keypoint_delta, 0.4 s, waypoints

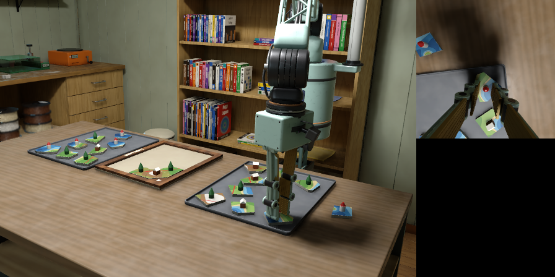R 180 457 924, 0 100 0, -74 0 -67, 29. Camera 1298, 1 29 96, 100 -2 0

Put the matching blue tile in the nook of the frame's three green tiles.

R500500500478500480521500519
